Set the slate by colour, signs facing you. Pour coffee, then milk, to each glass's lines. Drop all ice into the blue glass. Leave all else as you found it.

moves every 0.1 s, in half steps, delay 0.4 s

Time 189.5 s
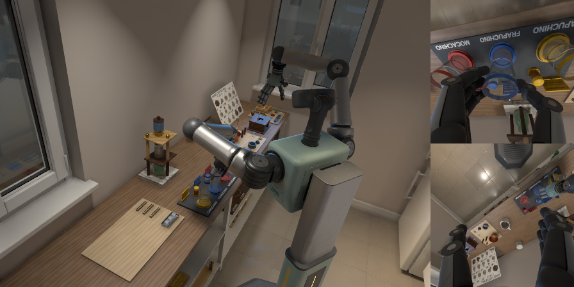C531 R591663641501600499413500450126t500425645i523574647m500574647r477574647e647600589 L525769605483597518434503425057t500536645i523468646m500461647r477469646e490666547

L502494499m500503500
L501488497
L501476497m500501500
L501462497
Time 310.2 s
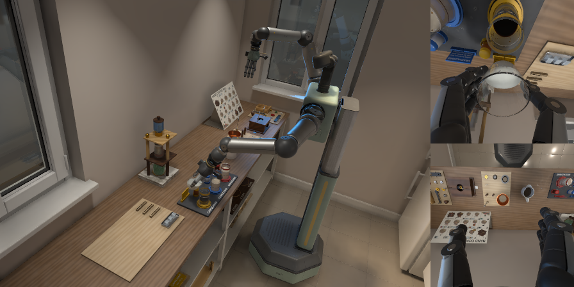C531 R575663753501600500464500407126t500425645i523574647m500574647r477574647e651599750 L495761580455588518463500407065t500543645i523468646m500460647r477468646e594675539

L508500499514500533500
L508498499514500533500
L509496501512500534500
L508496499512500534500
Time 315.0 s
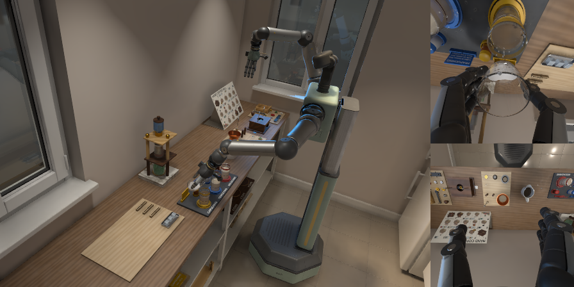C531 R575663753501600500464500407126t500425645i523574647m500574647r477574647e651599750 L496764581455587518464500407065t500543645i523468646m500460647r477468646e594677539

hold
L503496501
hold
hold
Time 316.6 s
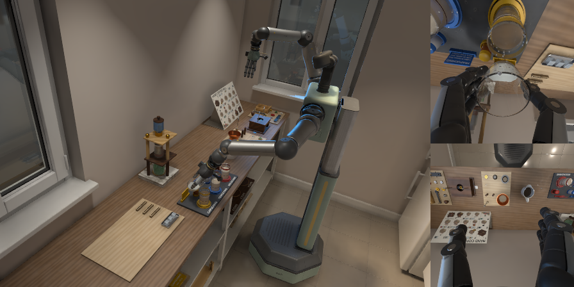C531 R575663753501600500464500407126t500425645i523574647m500574647r477574647e651599750 L496764581455587518464500407065t500543645i523468646m500460647r477468646e594677539

hold
hold
L503490501
L503482501
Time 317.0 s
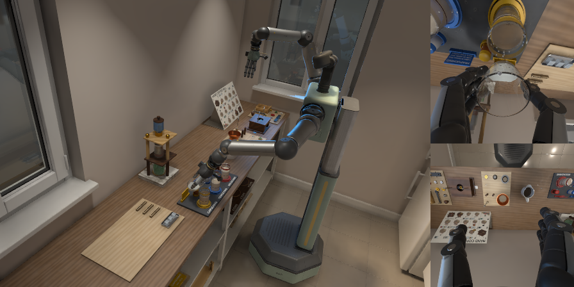C531 R575663753501600500464500407126t500425645i523574647m500574647r477574647e651599750 L496764581455587518463500407065t500543645i523468646m500460647r477468646e594677539

L504472500497500499500
L506462500498500496500
L512456497497500493500
L520458492495500487500
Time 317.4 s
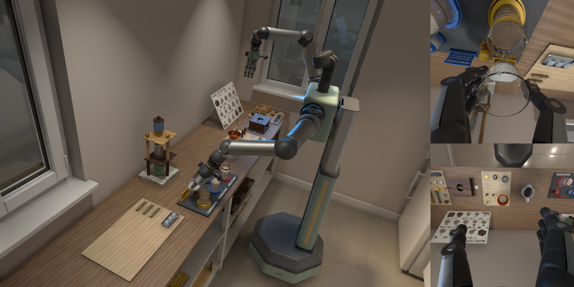C531 R575663753501600500464500407126t500425645i523574647m500574647r477574647e651599750 L496763581455587518463500407065t500543645i523468646m500460647r477468646e595677539

L529464486492500480500
L536474481489500474500
L541482479488500470500
L545490477486500467500
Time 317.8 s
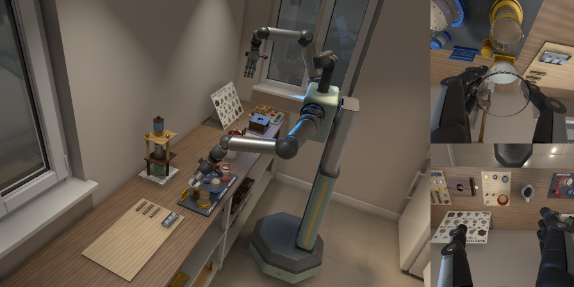C531 R575663753501600500464500407126t500425645i523574647m500574647r477574647e651599750 L497756580458589516463500407065t500543645i523468646m500460647r477468646e594675539

L547496477486500467500
L546500479486500467500e460476536
L540502482486500471500e462466535
L531498485489500479500e470460532
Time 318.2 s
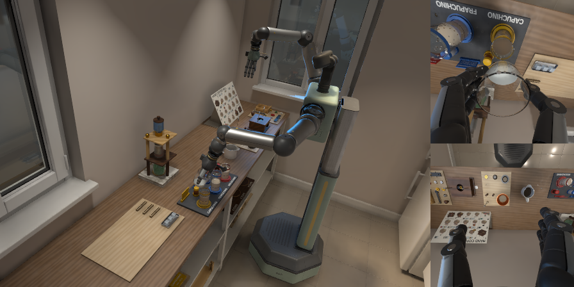C531 R575663753501600500464500407126t500425645i523574647m500574647r477574647e651599750 L505752575477597509463500407065t500543645i523468646m500460647r477468646e589673543

L523498488493500483500e479468524
L516496491496500491500e485482517
hold
L506498498497500499500
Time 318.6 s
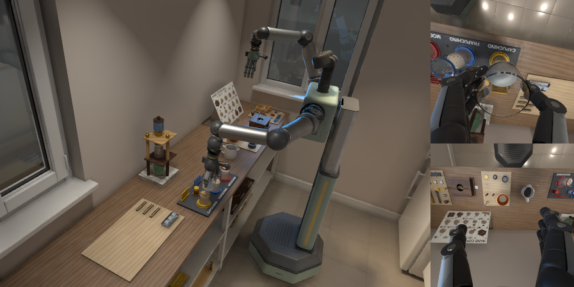C531 R575663753501600500464500407126t500425645i523574647m500574647r477574647e651599750 L514753571499600500463500407065t500543645i523468646m500460647r477468646e582667549

L503498501
hold
hold
hold
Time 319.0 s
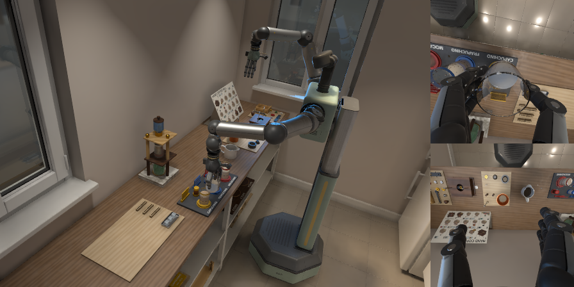C531 R575663753501600500464500407126t500425645i523574647m500574647r477574647e651599750 L517753569505600498463500407065t500543645i523468646m500460647r477468646e581665550

B500500498
B500500492
B501500482
B502501472
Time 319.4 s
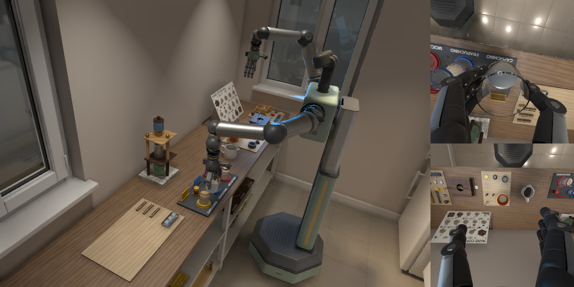C531 R575663753501600500464500407126t500425645i523574647m500574647r477574647e651599750 L516753569505600497463499407065t500543645i523468646m500460647r477468646e581665551

B502501463
B502501455
B503501447
B503501440
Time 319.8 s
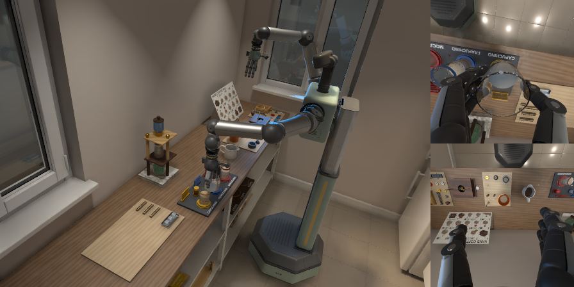C531 R577663756501600500461500408126t500425645i523574647m500574647r477574647e653599750 L514753573505600497461499408065t500543645i523468646m500460647r477468646e578665553

B503501434
B503502428
B504502424
B504502422
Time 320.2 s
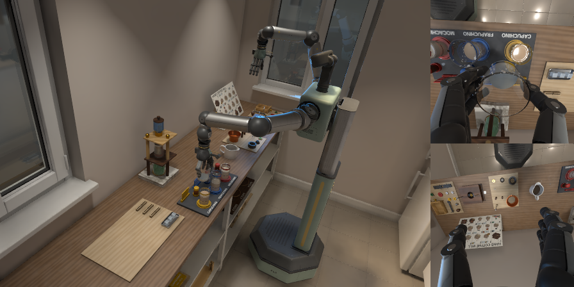C531 R590663769501600500449500414126t500425645i523574647m500574647r477574647e664599753 L503753596505600496449499414065t500543645i523468646m500460647r477468646e563665568

B504501420
B504501419
B504501418
B504502419
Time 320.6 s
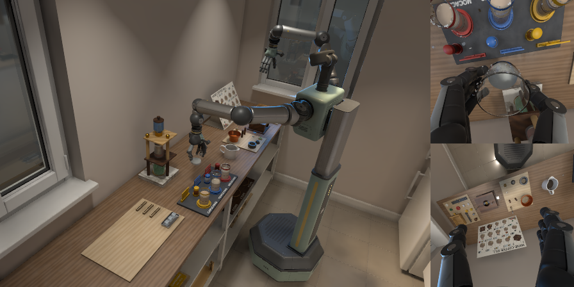C531 R616663787501600499430500428126t500425645i523574647m500574647r477574647e687599754 L490753640504600495430499429065t500543645i523468646m500460647r477468646e540665602

B504502424
B504502427
B503501432
B503501439
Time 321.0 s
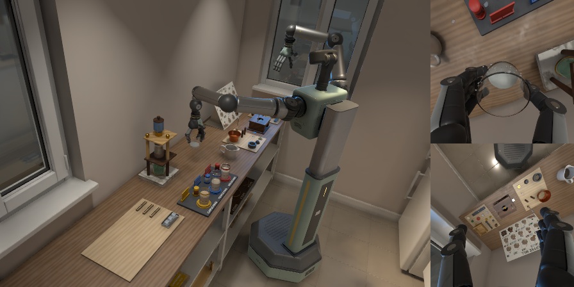C531 R643663798501600499417500445126t500425645i523574647m500574647r477574647e703599751 L489753681503600495416499445065t500543645i523468646m500460647r477468646e531665629

B503501445
B502501451
B502501461
B502501469
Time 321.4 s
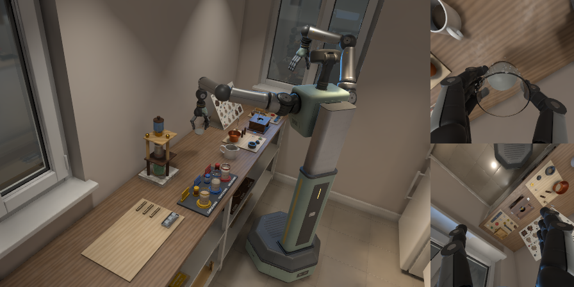C531 R675663803501600499406500467126t500425645i523574647m500574647r477574647e724599742 L497753727501600494406499467065t500543645i523468646m500460647r477468646e525665669

B501501479
B500500488
hold
L503494497
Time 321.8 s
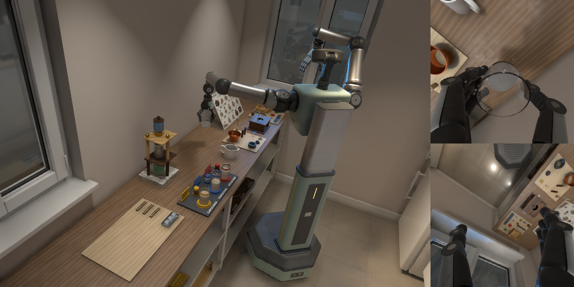C531 R692663802500600499402500479126t500425645i523574647m500574647r477574647e731599736 L506753749500600494402499479065t500543645i523468646m500460647r477468646e526665685

hold
hold
hold
hold
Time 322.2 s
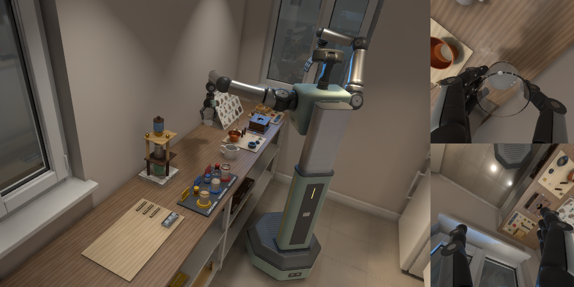C531 R698663801500600499401500483126t500425645i523574647m500574647r477574647e734599734 L510753756500600494401499483065t500543645i523468646m500460647r477468646e527665691

hold
hold
L498498496
L492502497
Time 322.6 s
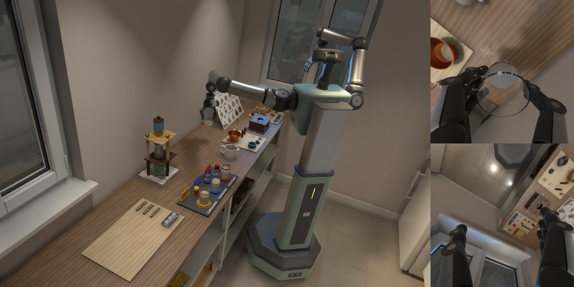C531 R698663801500600499401500483126t500425645i523574647m500574647r477574647e734599734 L510753756500600494401499483065t500543645i523468646m500460647r477468646e527665691

L481514497
L471526499
L458540498
L447552498
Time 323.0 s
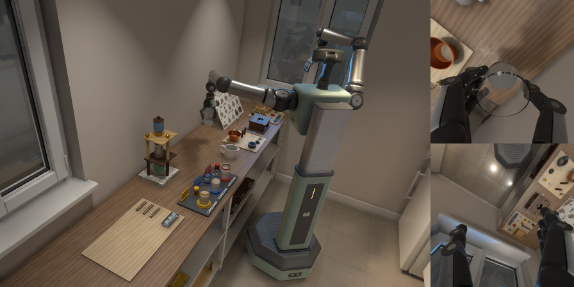C531 R698663801500600499401500483126t500425645i523574647m500574647r477574647e734599734 L509753756500600494401499483065t500543645i523468646m500460647r477468646e527665691

L442562496
L442566496502502499500
L447566498
L456562498
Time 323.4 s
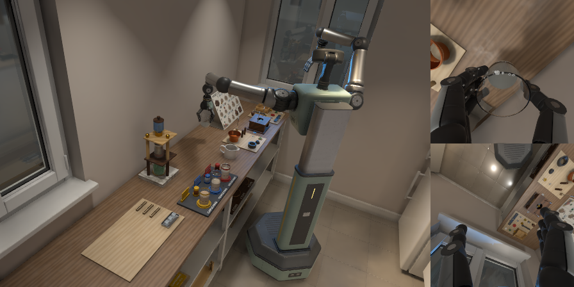C531 R698663801500600499401500483126t500425645i523574647m500574647r477574647e734599734 L501761756501600494401500483065t500543645i523468646m500460647r477468646e528668696

L467554498
L478540498
L490526497
L497514497
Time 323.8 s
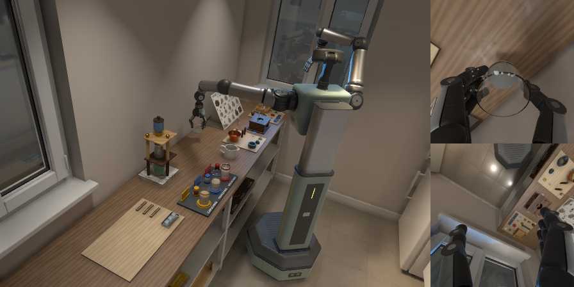C531 R698663801500600499401500483126t500425645i523574647m500574647r477574647e734599734 L489776756502600494401501484065t500543645i523468646m500460647r477468646e532677707

L501504497501502502500
hold
L503496497501500502500
hold
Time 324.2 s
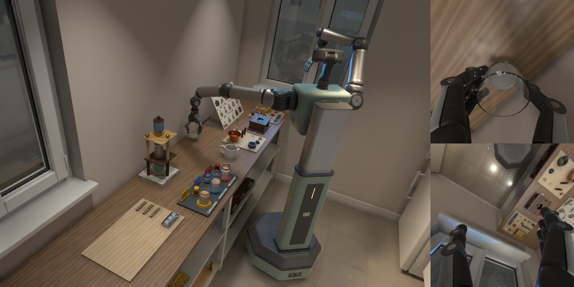C531 R698663801500600499401500483126t500425645i523574647m500574647r477574647e734599734 L484785756502600494401501484065t500543645i523468646m500460647r477468646e535684713

hold
hold
L506498498
L506502498
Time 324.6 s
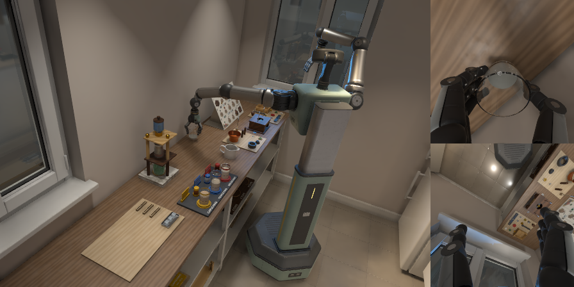C531 R698663801500600499401500483126t500425645i523574647m500574647r477574647e734599734 L484786756501600495401500485065t500543645i523468646m500460647r477468646e535684712

L505506496
L505506496
L506504498
L504504498
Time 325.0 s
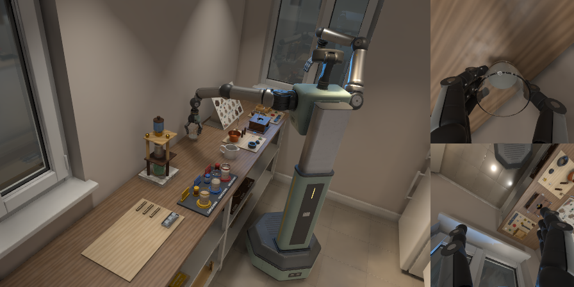C531 R698663801500600499401500483126t500425645i523574647m500574647r477574647e734599734 L484787756501600495401500485065t500543645i523468646m500460647r477468646e535684712

L504504498
L505494496
L505494496
hold
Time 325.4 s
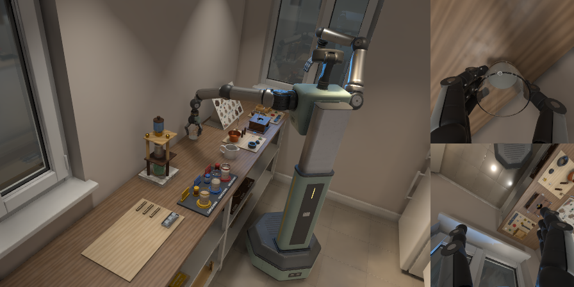C531 R698663801500600499401500483126t500425645i523574647m500574647r477574647e734599734 L484789756501600495401500485065t500543645i523468646m500460647r477468646e535685713

hold
hold
hold
L504496498t500488499i500506499m500508499r500505499
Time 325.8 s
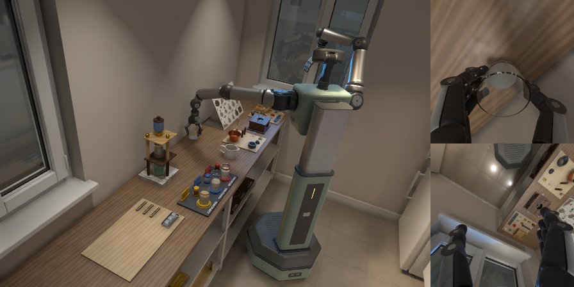C531 R698663801500600499401500483126t500425645i523574647m500574647r477574647e734599734 L484789756501600495401500485065t500543645i523468646m500460647r477468646e535685712

Lt500499500i500501500m500501500r500501500
Lt500501500i500499500m500499500r500499500
hold
Lt500500499i500499500m500499500r500499500
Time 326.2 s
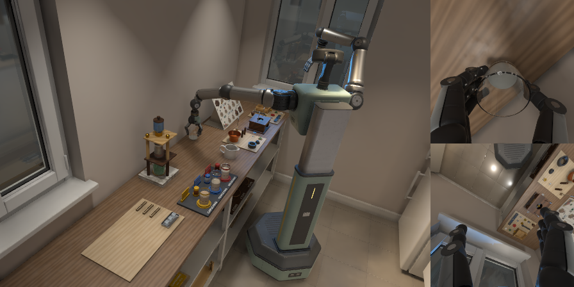C531 R698663801500600499401500483126t500425645i523574647m500574647r477574647e734599734 L484789756501600495401500485065t500543645i523468646m500460647r477468646e535685712

Lt500501500i500499500m500499500r500499500
Lt500504500i500495500m500495500r500495500
Lt500508500i500487500m500492500r500487500
Lt500510500i500484500m500490500r500483500
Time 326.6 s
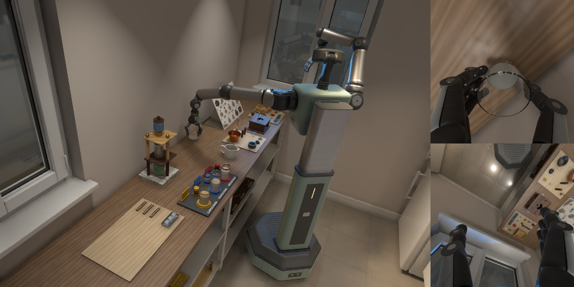C531 R698663801500600499401500483126t500425645i523574647m500574647r477574647e734599734 L484789756501600495401500485069t500545645i523466647m500459647r477467646e535685713

Lt500509500i500485500m500490500r500485500
Lt500505500i500491500m500494500
Lt500501500m500498500
Lt500499500
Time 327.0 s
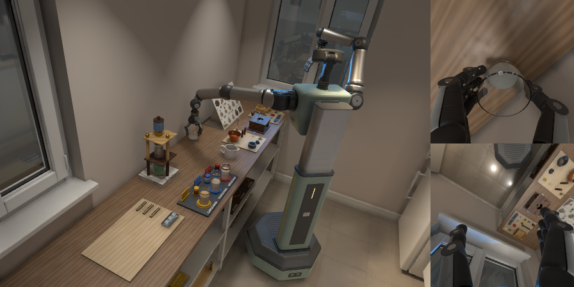C531 R698663801500600499401500483126t500425645i523574647m500574647r477574647e734599734 L484788756501600495401500485076t500548645i523462647m500455647r477462646e535685713

hold
L503492497
L503484497
L503472497
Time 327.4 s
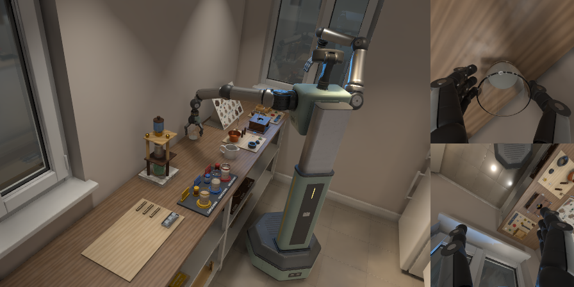C531 R698663801500600499401500483126t500425645i523574647m500574647r477574647e734599734 L484788756501600495401500485091t500555645i523447647m500446647r477448646e535685713

L504454498
L507438495
L514426492
L523422486
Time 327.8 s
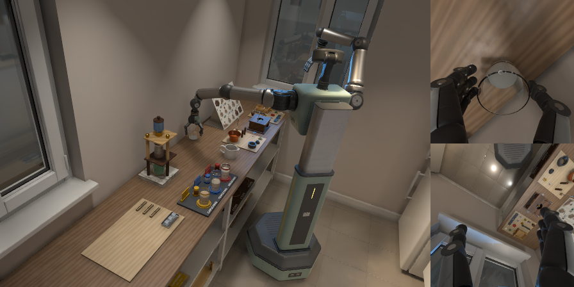C531 R698663801500600499401500483126t500425645i523574647m500574647r477574647e734599734 L484787756501600495401500485091t500555645i523447647m500447647r477448646e534683712

L537426480499498498500
L546434475
L550446473
L545456477
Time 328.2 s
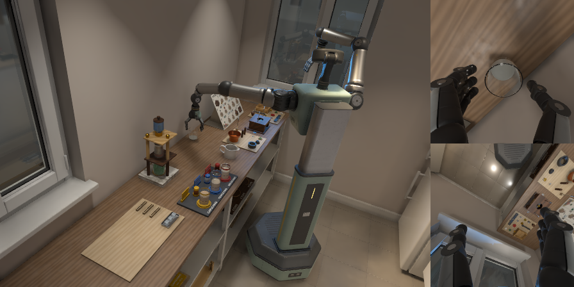C531 R698663801500600499401500483126t500425645i523574647m500574647r477574647e734599734 L485775756500600495401500485091t500555645i523447647m500447647r477448646e532676707

L533470485
L520484490
hold
L504496498
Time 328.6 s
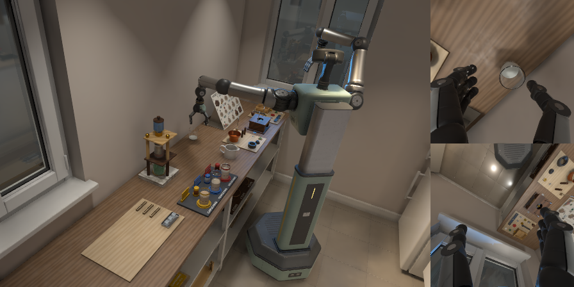C531 R698663801500600499401500483126t500425645i523574647m500574647r477574647e734599734 L495760750501600495401500484091t500555645i523447647m500447647r477448646e526669690

hold
hold
Lt500501501i500498500r500497500
Lt500506502i500486499m500495501r500485499
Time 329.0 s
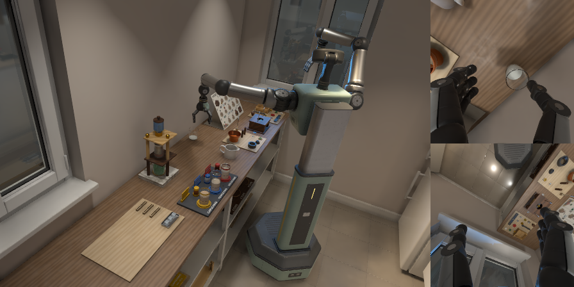C531 R698663801500600499401500483126t500425645i523574647m500574647r477574647e734599734 L498757749501600495401500484091t500555645i523447647m500447647r477448646e526669688

Lt500510502i500473495m500487501r500471495
Lt500517500i500465490m500483500r500460487
Lt500512500i500468487m500485499r500466485
Li500478488r500478487
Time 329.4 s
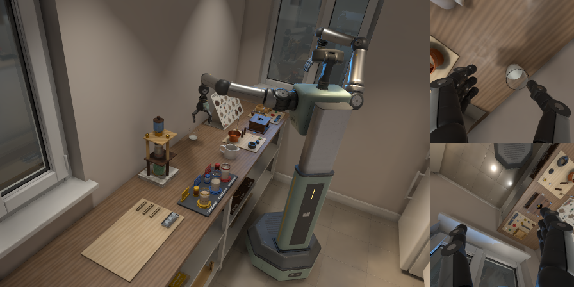C531 R698663801500600499401500483126t500425645i523574647m500574647r477574647e734599734 L498757749501600495401500484091t500555645i523447647m500447647r477447646e526668688

Lt500506499
Li500493494
Lr500498498
L506498498t500497499m500503500
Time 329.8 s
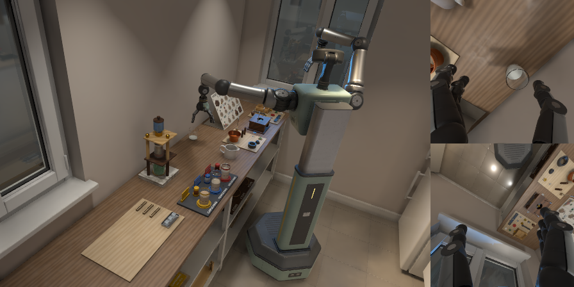C531 R698663801500600499401500483126t500425645i523574647m500574647r477574647e734599734 L498757749501600495401500484125t500570646i523407637m500428647r477404634e526668688

L514496497t500493500m500507500
L528492495t500490500m500510500
L543490493t500490500m500510500
L557492492t500491500m500510500e498492479
